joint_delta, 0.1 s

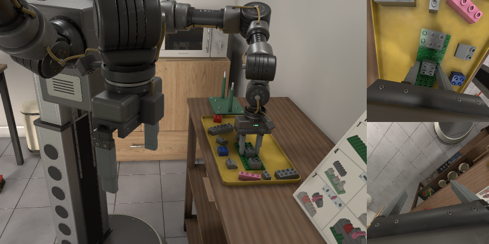R joints -20 133 22 109 -70 36 132, 429 -468 322, 0 0 -100, 0 100 0, 110. L joints 94 14 -115 95 -66 2 -72, 518 124 28, 0 0 -100, -88 -47 0, 42. Torso joints 729. Base. Camera 646 -823 603, -32 83 -46, 92 38 4

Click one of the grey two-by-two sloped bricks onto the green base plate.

R501498500502500498501500 L521504502521495512488500 T501 B500500500
